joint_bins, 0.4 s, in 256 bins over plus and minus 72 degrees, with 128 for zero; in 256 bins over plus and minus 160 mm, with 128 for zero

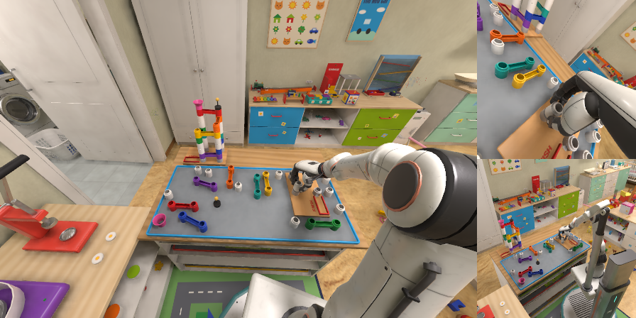R joints 4 16 117 47 33 -95, 618 63 870, 0 0 -100, 80 60 0, 29, tips 21 41 176, 34 92 178, 8 91 177, -14 61 80, -31 59 72. Torso joints 459. Base. Camera 20 183 1536, 70 24 -68, 32 -95 0

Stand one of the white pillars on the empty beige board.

128 129 128 131 127 125 28 128 128 128 128 128 128 129 128 129 128 128 128 128 128 128 128 128 128 128
